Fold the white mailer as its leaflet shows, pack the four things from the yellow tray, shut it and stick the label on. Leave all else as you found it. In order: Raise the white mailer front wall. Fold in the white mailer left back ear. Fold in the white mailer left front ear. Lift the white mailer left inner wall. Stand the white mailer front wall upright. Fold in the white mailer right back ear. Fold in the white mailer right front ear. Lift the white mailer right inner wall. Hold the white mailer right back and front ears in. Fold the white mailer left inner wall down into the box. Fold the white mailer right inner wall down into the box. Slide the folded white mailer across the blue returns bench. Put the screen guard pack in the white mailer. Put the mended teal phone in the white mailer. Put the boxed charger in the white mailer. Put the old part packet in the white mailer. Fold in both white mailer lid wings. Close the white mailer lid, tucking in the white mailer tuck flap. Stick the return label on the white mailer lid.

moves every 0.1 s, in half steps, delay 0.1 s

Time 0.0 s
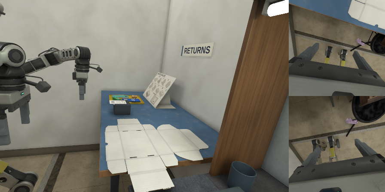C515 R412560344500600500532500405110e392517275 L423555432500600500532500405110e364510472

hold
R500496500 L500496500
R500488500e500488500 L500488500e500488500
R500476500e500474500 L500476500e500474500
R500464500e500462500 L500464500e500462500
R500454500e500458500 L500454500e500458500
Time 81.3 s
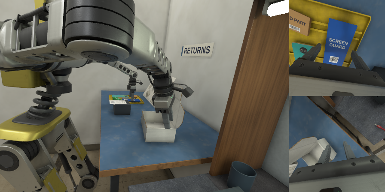C515 R529557377529594518467527410040e484489303 L477591562500600501524501403096e425504524

L499512502
hold
hold
hold
L500498500500500500478
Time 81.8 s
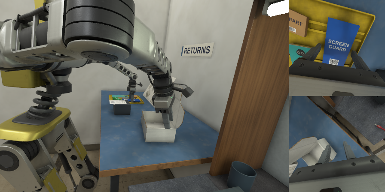C515 R529557377529594518467527410040e484489303 L477593563500600501524501403095e426504524

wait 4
L500500500500500500497
L500500500500500500497
L500500500500500500497
hold
L503496503
L508488509
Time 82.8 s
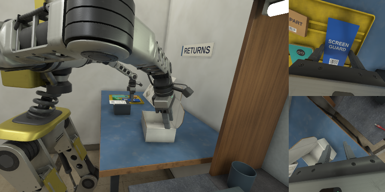C515 R529557377529594518467527410040e484489303 L477593563500600501524501403077e426504524

L510478509
L510468501
L516464473499506502500
L529464436498520506500
L537464409496534507500
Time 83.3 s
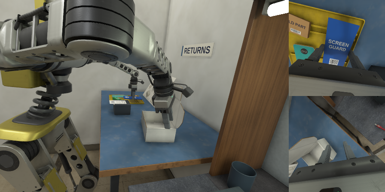C515 R529557377529594517467527410040e484489303 L482585558498600501518501402077e424503524

L539466397495544509500
L537468394495550511500
L540468393493552510500
L538468392493552510500
Re500502500 L536468392491552508500e540486493
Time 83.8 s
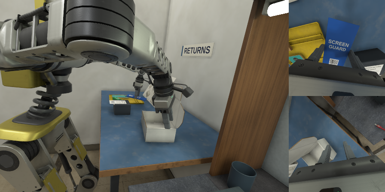C515 R529557377529594517467527410040e484489303 L492576529489599499474496404077e429502524

L536470392492552506500e544484492
L536472392491550503500e547486489
L535478389491548502500e552490486
L537480390492546500500e555488483
L537484388492546498500e561488478
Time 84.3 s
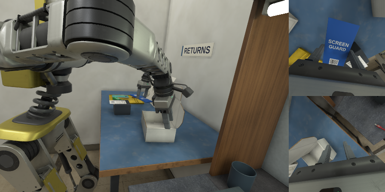C515 R529557377529594517467527409040e484489303 L501570500486599498434489426077e442498520

L537486388493544494500e562490474
L537490388496544493500e560492472
L539494389497544491500e565490465
L539498389497542491500e566488459
L539500389497542489500
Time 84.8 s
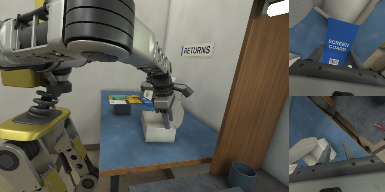C515 R529557377529594517467527409040e484490303 L511567470491600499409492459077e459495511

L539502389499542489500
L539508390500540487500
L537510396499530489500
L531514409499516496500e554502439
L525518430
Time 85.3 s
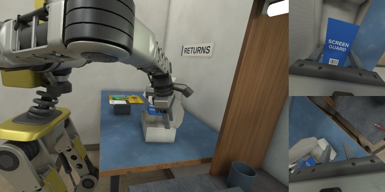C515 R529557377529594517467527410040e484489303 L521570440500600500401500489077e476496495

L518520453
L510516472
L503508488
hold
hold
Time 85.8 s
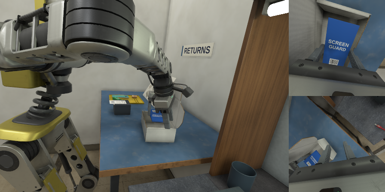C515 R529557377529594518467527410040e484490303 L523573435500600500401499488077e480498489

hold
L500518500
L500538500
L500558500
L502568501
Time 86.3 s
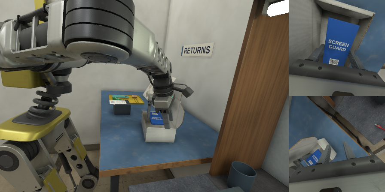C515 R529557377529594518467527410040e484490303 L523580435500600500401499488077e481502489

L499572502e505530489
L500564500
L500544500501500498500
L500526500
L498512499
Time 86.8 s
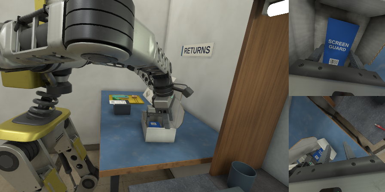C515 R529557377529594518467527410040e484490303 L523595435500600500401500488077e482508486

hold
hold
L500500500500500500508
hold
hold
hold
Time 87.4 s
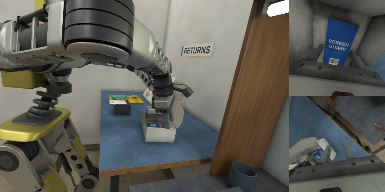C515 R529557377529594518467527410040e484490303 L523595435500600500401500488085e482509486

L500496500
L499482502
L498464508
L494440521
L489424536500496500500
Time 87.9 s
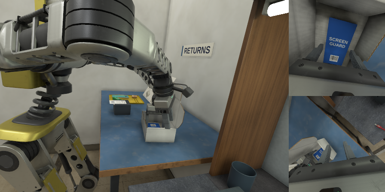C515 R529557377529594518467527410040e484490303 L522587437500600500401500488085e480505489

Re500498500 L478422560498482499500e457454562
L470434581496468499500e438462576
L463450596494460498500e419474584
L461464603494456498500e412488578
L458478606495456496500e406496570
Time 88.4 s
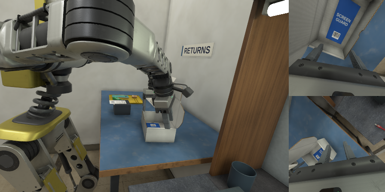C515 R529557377529594518467527410040e484490303 L515571459503600497408501461085e463497509

L458486608495456496500
L456494608497456497500
L453498609497456497500
L452500607497456497500
L452504607496456499500
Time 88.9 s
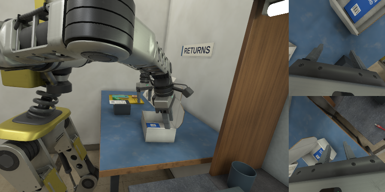C515 R529557377529594518467527410040e484489303 L503569488508600495432502427085e435499522

L452506607499458498500
L449508608499456498500
L447508607499456496500
L446508605499456496500e420516495
L446508605501456496500e425518492
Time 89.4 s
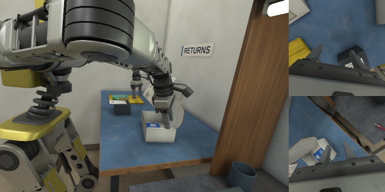C515 R529557377529594518467527410040e484489303 L489571516513599497466502406085e411503524

L444510604501456496500e438518490
L442510604501456496500e439512488
L440510603500456494500e448514487
L440508603500454494500
L441508601502456494500
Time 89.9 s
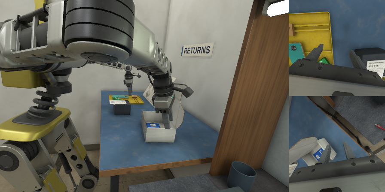C515 R529557377529594518467527410040e484489303 L474574544518598503507502400085e396507521

L439508601501466496500
L437506600501478496500
L437508600501488498500e495512496
L438508596
L445510586
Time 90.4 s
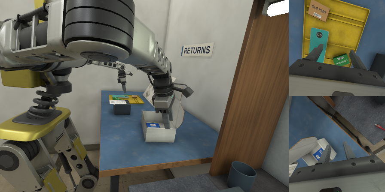C515 R529557377529594518467527410040e484489303 L457576571520598507526501403085e393509520

L455512574
L467514555
L479516536502500501500
L489510517
hold
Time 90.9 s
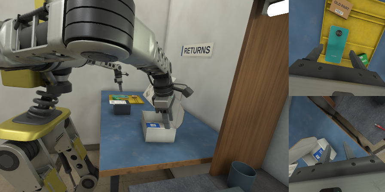C515 R529557377529594518467527410040e484489303 L449579584520598507526502403085e399509522

L500500500
hold
L500504500500500500508
L501514498
L502526499
L502538499499500502500
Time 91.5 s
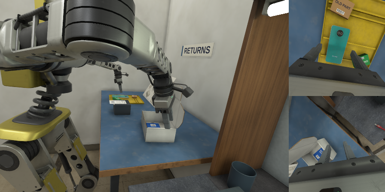C515 R529557377529594518467527410040e484489303 L449581584520598507526502403093e400509522

L502542499
L502540499
L500534500
L500528500
L500520500
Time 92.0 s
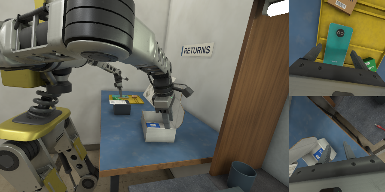C515 R529557377529594518467527410040e484489303 L450592584519598507526502403093e404510523

L500510500
hold
hold
L500500500
L500502500500500500478
hold
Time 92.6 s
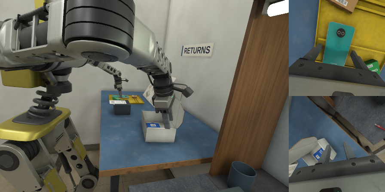C515 R529557377529594518467527410040e484489303 L450593584519598507526502403092e405510523

L500500500
hold
hold
L500500500500500500495
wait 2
L500488500
L504476495
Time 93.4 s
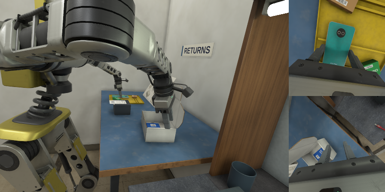C515 R529557377529594517467527409040e484489303 L450593584519598507526502403075e405510523

L518468476
L534464454
L553464428499506502500
L565468409497516503500e482496497
L569472400494528505500e496500499
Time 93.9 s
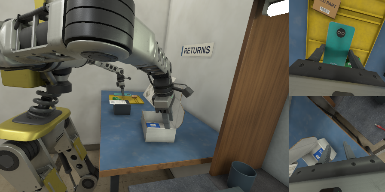C515 R529557377529594517467527410040e484489303 L460584569518598506520502402075e398508522

L568474397491538508500
L567472395491544508500
L563474392491546508500
L561472391492546506500
L560474390491546503500
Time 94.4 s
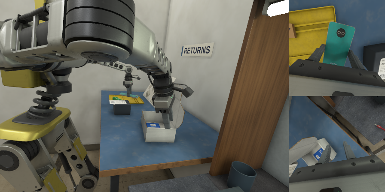C515 R529557377529594517467527409040e484489303 L477577541511599494482496402075e404506523

L558476390491544503500
L556476389491544502500
L554478389492546500500
L552480388492546498500
L552482388495546496500
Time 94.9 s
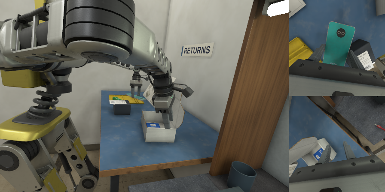C515 R529557377529594517467527409040e484489303 L492571511505598483443489418075e419502525

L552484386495546494500
Re500502500 L550486386496546493500e576480489
L550488388497546491500
L550488388498546491500
L548494387498548491500
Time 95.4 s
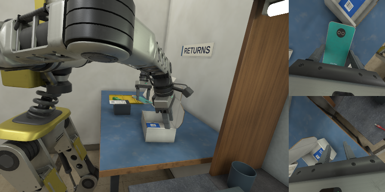C515 R529557377529594517467527409040e484490303 L505568481503598479414492450075e440498521

L549496385501548490500e593482461
L546498386501546490500e593484452
L546502386503538490500e594490442
L546506388502528492500e587496438
L540510399501516496500e577502437
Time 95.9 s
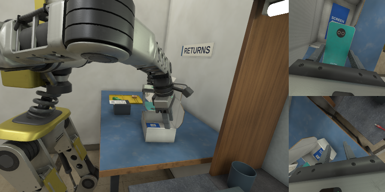C515 R529557377529594517467527409040e484490303 L517569450502598480401499486075e464495507

L534514414e564502440
L525518436498500499500
L516518459
L508512481
hold
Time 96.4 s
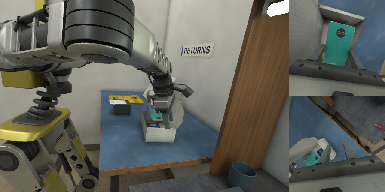C515 R529557377529594517467527409040e484490303 L523573435502598479401500488075e475496496

L502498501
hold
L500502500
L500516500
L499532502
L499552502
